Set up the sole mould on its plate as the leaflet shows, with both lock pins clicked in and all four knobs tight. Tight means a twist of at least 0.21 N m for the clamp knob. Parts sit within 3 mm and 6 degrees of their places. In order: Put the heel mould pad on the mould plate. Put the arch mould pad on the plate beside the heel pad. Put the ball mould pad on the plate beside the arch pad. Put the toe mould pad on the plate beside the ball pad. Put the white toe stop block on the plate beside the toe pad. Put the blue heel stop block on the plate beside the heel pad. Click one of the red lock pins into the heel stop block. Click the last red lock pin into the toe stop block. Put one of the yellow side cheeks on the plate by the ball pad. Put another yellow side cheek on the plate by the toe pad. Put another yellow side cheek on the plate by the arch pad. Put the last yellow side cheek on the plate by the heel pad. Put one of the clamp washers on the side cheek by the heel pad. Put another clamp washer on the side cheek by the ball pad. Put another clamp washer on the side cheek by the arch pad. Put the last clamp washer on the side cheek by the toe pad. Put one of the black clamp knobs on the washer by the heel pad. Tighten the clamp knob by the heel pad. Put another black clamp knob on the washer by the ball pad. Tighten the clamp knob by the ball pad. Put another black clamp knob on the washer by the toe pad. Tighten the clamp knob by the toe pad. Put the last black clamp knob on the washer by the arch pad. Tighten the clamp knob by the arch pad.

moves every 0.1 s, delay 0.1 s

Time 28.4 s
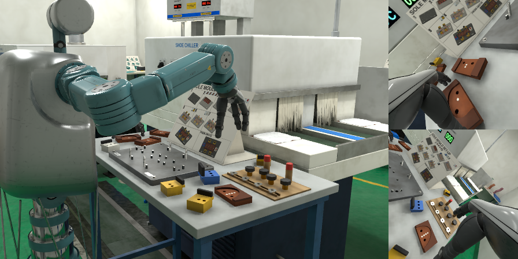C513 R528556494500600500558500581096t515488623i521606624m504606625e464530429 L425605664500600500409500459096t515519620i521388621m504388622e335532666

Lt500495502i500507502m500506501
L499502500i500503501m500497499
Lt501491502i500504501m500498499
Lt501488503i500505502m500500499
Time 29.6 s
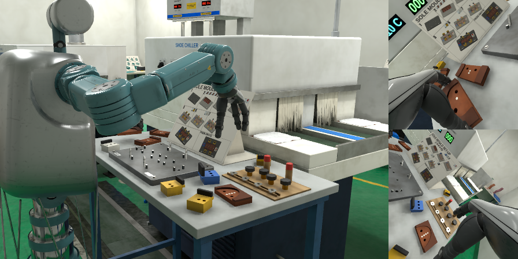C513 R528556494500600500558500581096t515488623i521606624m504606625e464530429 L426593661500600500409500459096t515513622i521391623m504392624e334530666

L521491455500496500500
L522496453500496500500e550501511
L522499453500496500500e557502508
L521500453500496500500e562504503
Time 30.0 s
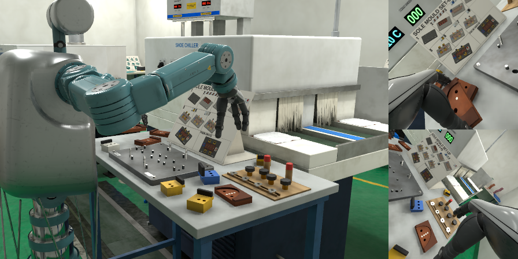C513 R528556494500600500558500581096t515488623i521606624m504606625e464530429 L435589643500600500411500454096t515513622i521391623m504392624e354531670

L521500453500496500500e564507498
L522500453500496500500e567505492
L522500453500496500500
L521500453500496500500
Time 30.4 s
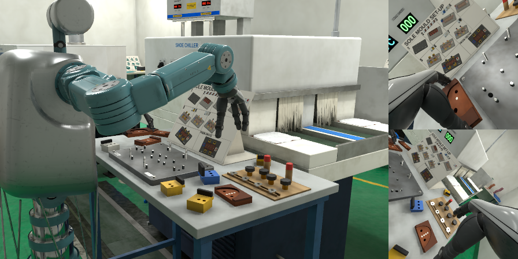C513 R528556494500600500558500581096t515488623i521606624m504606625e464530429 L445589623500600500414500448096t515513622i521391623m504392624e383533668

L520500453500497500500
L520501456500497500500e554507469
L516503464e542505471
L512504473500499500500
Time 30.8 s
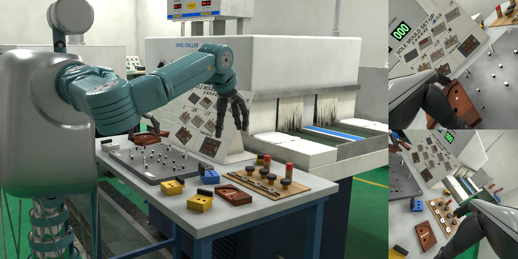C513 R528556494500600500558500581096t515488623i521606624m504606625e464530429 L454590604500600500417500444096t515513622i521391622m504392624e406536656

L507506485
L503507494t499493502i499509503
L500506498
L500504499
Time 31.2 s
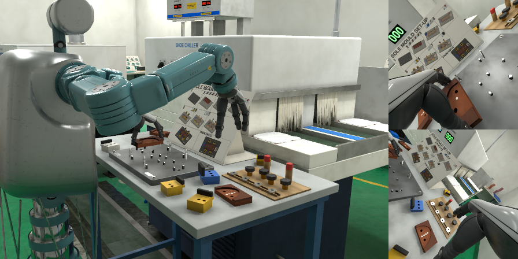C513 R528556494500600500558500581096t515488623i521606624m504606625e464530429 L456593599500600500417500444096t515514622i521391623m504392624e410539653

L501502500
hold
hold
hold
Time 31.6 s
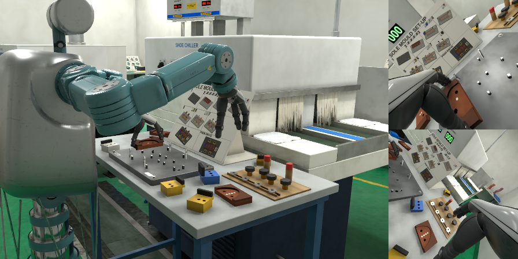C513 R528556494500600500558500581096t515488623i521606624m504606625e464530429 L457594599500600500417500444096t515515622i521392623m504393624e410539653

hold
L499503500498499500500
L499507501
L499509501498499500500
L500508500
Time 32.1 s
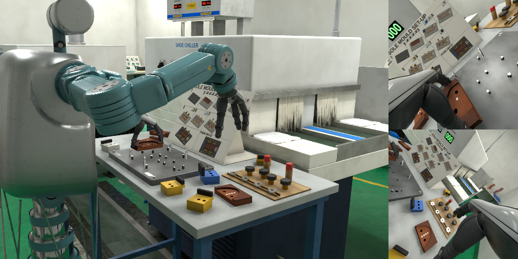C513 R528556494500600500558500581096t515488623i521606624m504606625e464530429 L456596599500600498418499443096t515515622i521392623m504393624e408541653

L500507500
L500506500
L500506500
L500506500
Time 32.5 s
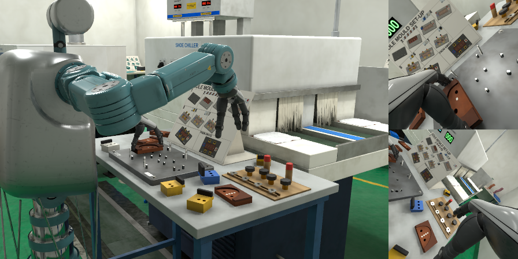C513 R528556494500600500558500581096t515488623i521606624m504606625e464530429 L456599599500600498418499443096t515515622i521392623m504393624e408543653

L500506500
L500504500
L500502500
hold
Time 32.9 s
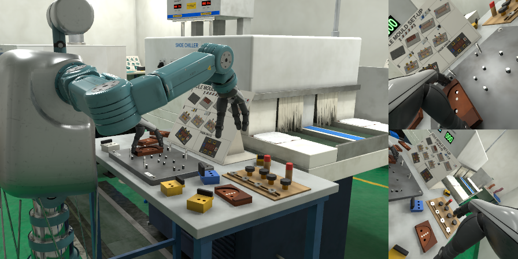C513 R528556494500600500558500581096t515488623i521606624m504606625e464530429 L456601599500600498418499443096t515515622i521392623m504393624e408544653

hold
Lt500495501i500504501m500501500
Lt500499500i500501500m500500501
Lt500501499i500499499m500499499
Lt500503499i500499499m500499499
Lt500503498i500498499m500498498
Lt500503498i500497498m500497498
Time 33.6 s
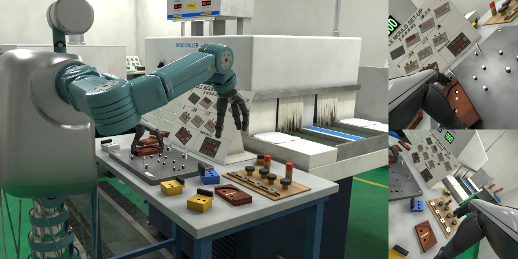C513 R528556494500600500558500581096t515488623i521606624m504606625e464530429 L456601599500600498418499443096t515517620i521390621m504391623e408544653

L500500500t500504497i500495497m500495497
Li500496498
Lm500497499
Lm500498500
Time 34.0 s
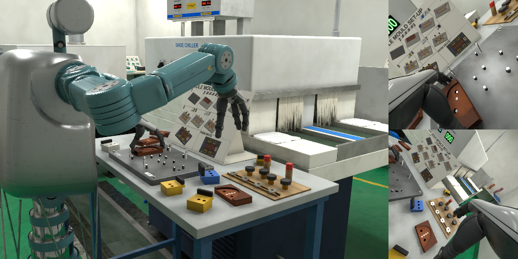C513 R528556494500600500558500581096t515488623i521606624m504606625e464530429 L456601599500600498418499443096t515521618i521385619m504386620e408544653

L500494500t500502499i500498499m500497499
L500485501e502488502
L499478509500499500500
L497475524500497500500t500501500
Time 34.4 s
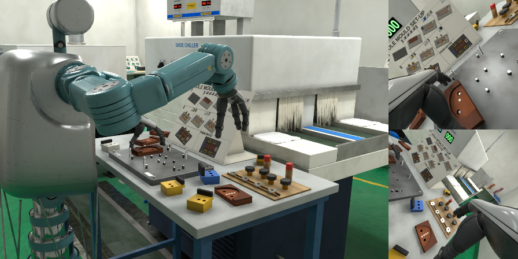C513 R528556494500600500558500581096t515488623i521606624m504606625e464530429 L456595600500600498418499442096t515523617i521383618m504383619e408540654

L496480539501494500500
L495488549501493500500
L494496553501492500500e459490524
L494499555501492500500e458490520
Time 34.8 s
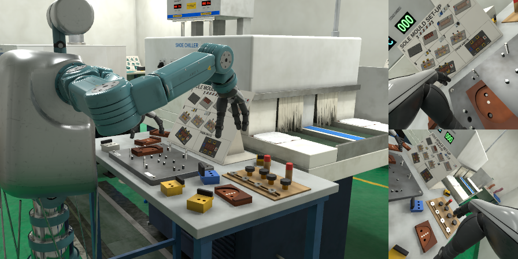C513 R528556494500600500558500581096t515488623i521606624m504606625e464530429 L454590619501600498424499435096t515523617i521383618m504383619e393535664

L495500556501492501500
L495500556501492501500
L495501552501492500500
L495503547501494499500
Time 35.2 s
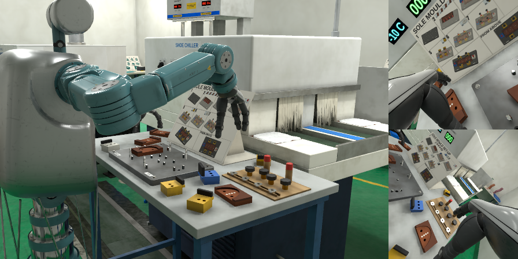C513 R528556494500600500558500581096t515488623i521606624m504606625e464530428 L451590642500600499432499426096t515523617i521383618m504383619e376533669

L496506537501496500500
L497511522
L499511509500499500500
hold
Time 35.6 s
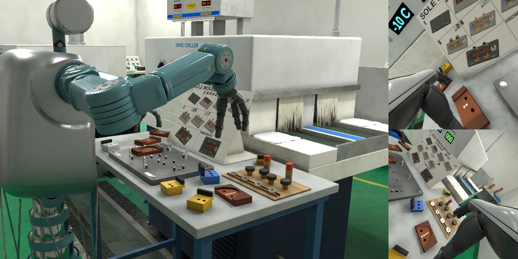C513 R528556494500600500558500581096t515488623i521606624m504606625e464530429 L450593653500600500435500424096t515523617i521383618m504383619e370534670

hold
L500500500
hold
L500503500e502497500
L500507500
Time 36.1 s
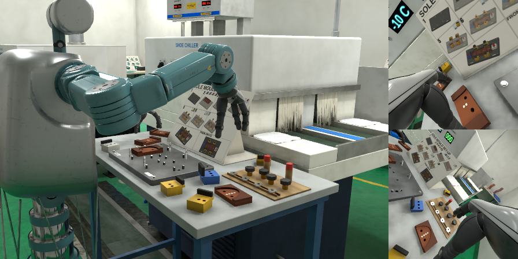C513 R528556494500600500558500581096t515488623i521606624m504606625e464530429 L449594653500600500435500424096t515523617i521383618m504383619e370534670

L500512500
L500518500
L500521500
L500520500
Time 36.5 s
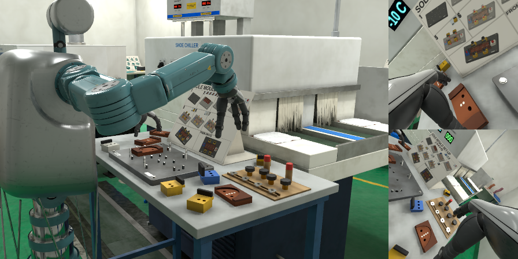C513 R528556494500600500558500581096t515488623i521606624m504606625e464530429 L449600653500600500435500424096t515523617i521383618m504383619e371537670

L500516500t500494503i500508504m500506503
L500511500t500488506i500513507m500511506
L500506500i500513507m500512506
L500502500i500512504m500511504
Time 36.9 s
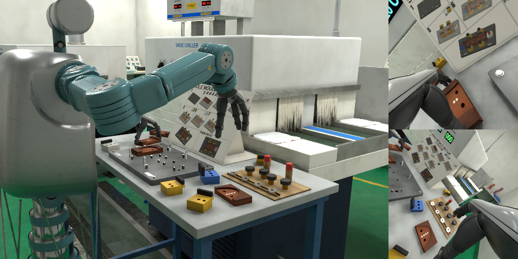C513 R528556494500600500558500581096t515488623i521606624m504606625e464530429 L450606653500600500435500424096t515517621i521390622m504390623e371539669

Lt500498500i500503501m500498499
Lt501493501i500504501m500497498
Lt501488503i500505502m500499499
Li500508503m500502500
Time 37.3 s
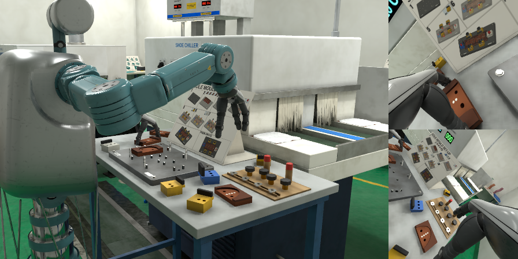C513 R528556494500600500558500581096t515488623i521606624m504606625e464530429 L450606653500600500435500424096t515515621i521391623m504391623e371539669

hold
Li499510503
hold
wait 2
L500490501
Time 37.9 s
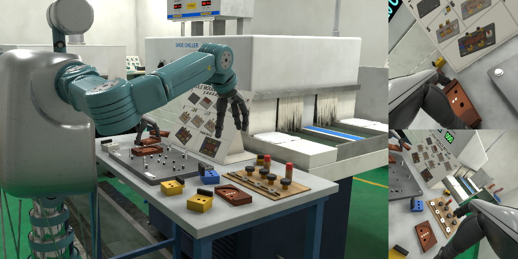C513 R528556494500600500558500581096t515488623i521606624m504606625e464530429 L449606653500600500435500424096t515514622i521391623m504392623e371539669

L500478500
L502464497e500483502
L502458490500501500500e503479502
L506465473500503500500t499493502i500509503
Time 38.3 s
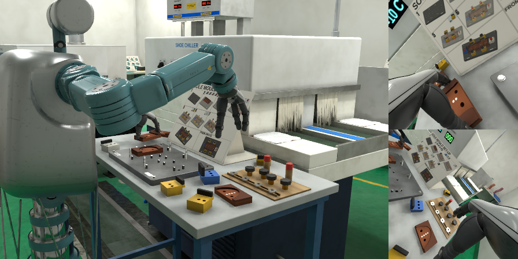C513 R528556494500600500558500581096t515488623i521606624m504606625e464530429 L450595652500600500435500424096t516514622i521391623m504392623e371533670

L509479456500506500500
L512490448500507500500
L512496445500507501500e545500486
L511499444500506501500e547501482
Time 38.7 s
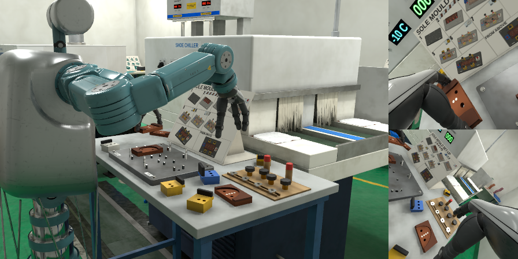C513 R528556494500600500558500581096t515488623i521606624m504606625e464530429 L454587634500600500429500429096t515515622i521391623m504392623e386532667

L512499445500506500500e546502479
L512500445500507500500e545505475
L511501445500507500500e544505471
L511501445499507500500e541505467
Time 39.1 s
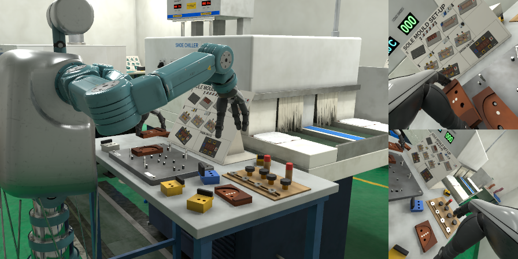C513 R528556494500600500558500581096t515488623i521606624m504606625e464530429 L459587611500600500423500436096t515515622i521391623m504392623e406534656

L511502446499507500500e538505465
L509505454500505500500e531506467
L507509465500503500500e522508473
L504511480e512508484
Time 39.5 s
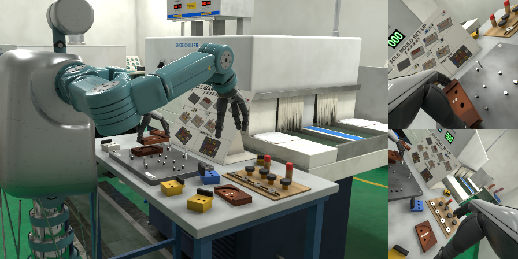C513 R528556494500600500558500581096t515488623i521606624m504606625e464530429 L464589590500600500418500443096t515515622i521391623m504392623e420536643

L502512492
L501509498
L500505499
L499503500
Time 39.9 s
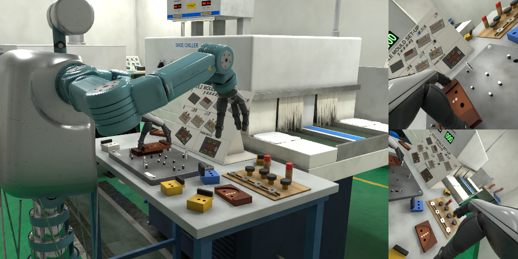C513 R528556494500600500558500581096t515488623i521606624m504606625e464530429 L465593586500600500417500443096t515515622i521391623m504392623e421539641

L500501500
hold
hold
hold
L500503501498500499500
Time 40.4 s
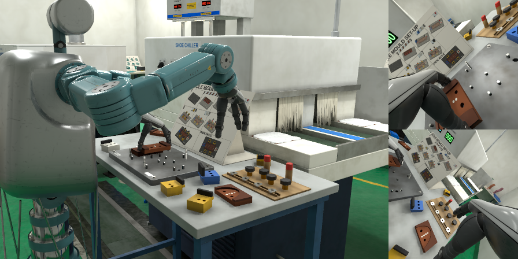C513 R528556494500600500558500581096t515488623i521606624m504606625e464530429 L465594586500600500417500444096t515515622i521391623m504392623e421539641

L499508501497499499500
L499509501498499499500
L500507500
L500507500
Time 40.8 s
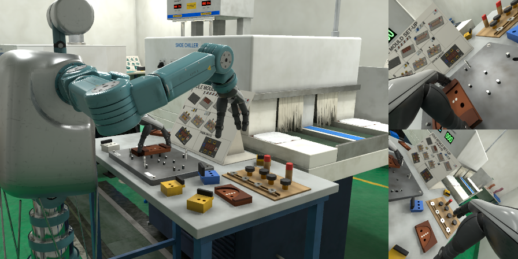C513 R528556494500600500558500581096t515488623i521606624m504606625e464530429 L465597586501600497418499443096t515515622i521391623m504392623e420542642

L500507500
L500507500
L500506500
L500505500
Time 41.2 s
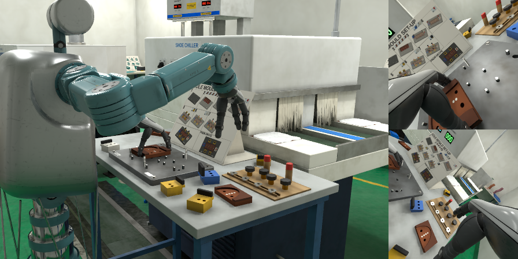C513 R528556494500600500558500581096t515488623i521606624m504606625e464530429 L465600586501600497418499443096t515515622i521391623m504392623e419544642

L500504500
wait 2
Lt501494501i500507502
Lt500498501i500502501m500501500
Lt500501500i500499500m500499500
Lt500502499i500499499m500498499
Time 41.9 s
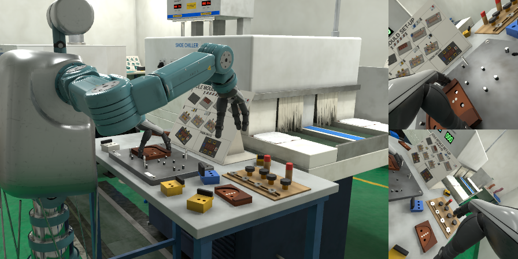C513 R528556494500600500558500581096t515488623i521606624m504606625e464530429 L465601586501600497418499443096t515516621i522390622m504392623e419544642

Lt500501499i500499499
Lt500502498i500499498m500497498
Lt500505497i500492495m500495497
Li500490494m500496498
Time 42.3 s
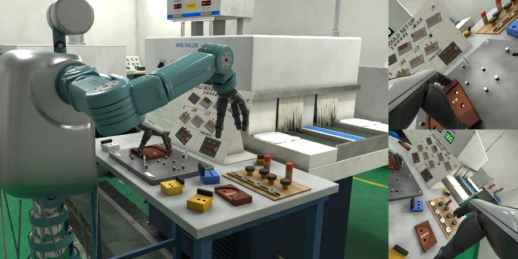C513 R528556494500600500558500581096t515488623i521606624m504606625e464530429 L465601586502600497418500443096t515518620i522389622m504389622e419544642

Lt500503498i500490493m500497499
Li500494495
Li500497498m500499500
Li500501500
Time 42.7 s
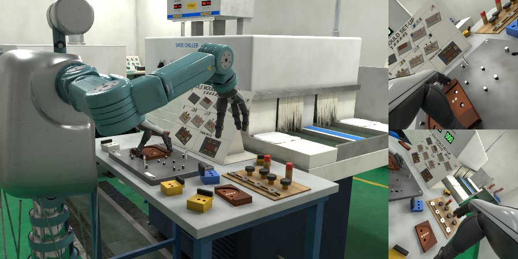C513 R528556494500600500558500581096t515488623i521606624m504606625e464530429 L465601586501600497418499443096t515522618i521381618m504385620e419544642

Li500504501
L500496500
L500491500
L500483500e501488502
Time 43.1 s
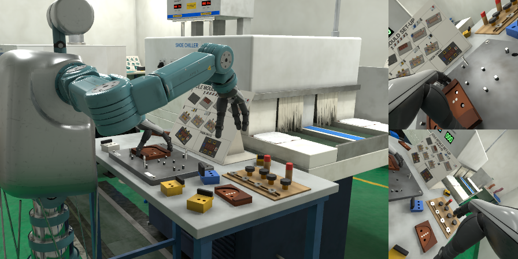C513 R528556494500600500558500581096t515488623i521606624m504606625e464530429 L465599586501600497418499443096t515522617i521385619m504385620e419543642

L500476500e502484502
L500472500e502483502
L500473500
L500476500
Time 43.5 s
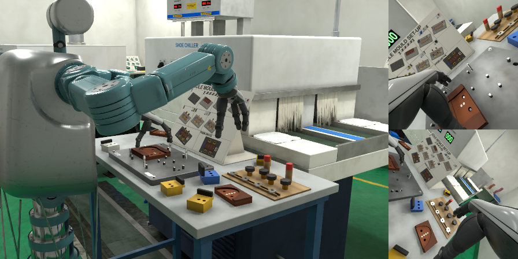C513 R528556494500600500558500581096t515488623i521606624m504606625e464530429 L465588586501600497418499443096t515522617i521385618m504385620e420537643

L500482500
L500490500
hold
hold
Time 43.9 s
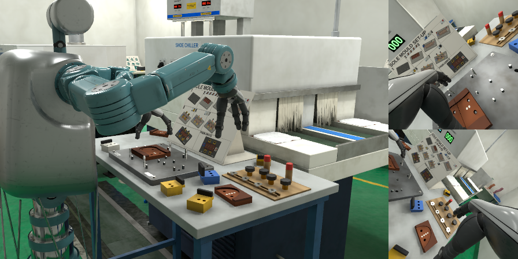C513 R528556494500600500558500581096t515488623i521606624m504606625e464530429 L465583586501600497418499443096t515522617i521385618m504385620e420534643

hold
B501500495
B503501482
B505501464
B507501450
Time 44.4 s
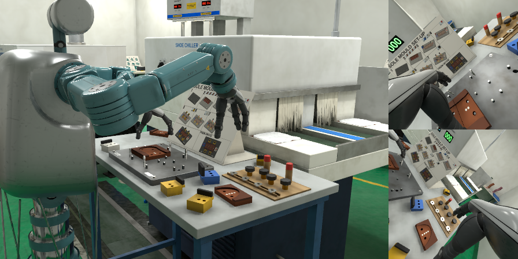C513 R527556489500600500561500579096t515488623i521606624m504606625e459530425 L467583584501600497416499446096t515522617i521385618m504385620e427534641

B508501443
B509501443
B508501452
B505501467
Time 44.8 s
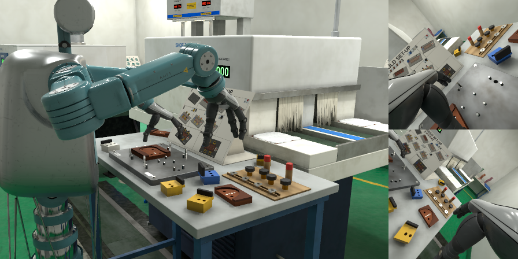C513 R520556467500600500574500567096t515488623i521606624m504606625e442530416 L477583570501600497408499461096t515522617i521385618m504385620e447534634

B502501485
hold
hold
hold
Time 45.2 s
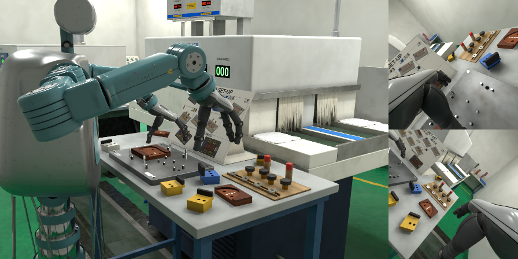C513 R517556462500600500577500564096t515488623i521606624m504606625e440530415 L479583567500600497406499465096t515522617i521385618m504385620e450534633

hold
hold
hold
L500490502t500502499i500498499m500497498e500486502
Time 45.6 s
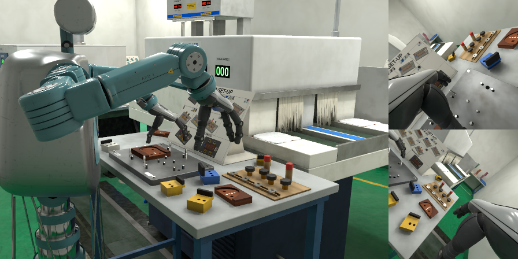C513 R517556462500600500577500564096t515488623i521606624m504606625e440530415 L479583567500600497406499465096t515522617i521385618m504385620e450534633

L499479506500501500500e498474508
L498472519500503500500e490473522
L496473533500505500500e480480537
L495481546500508500500e468489550
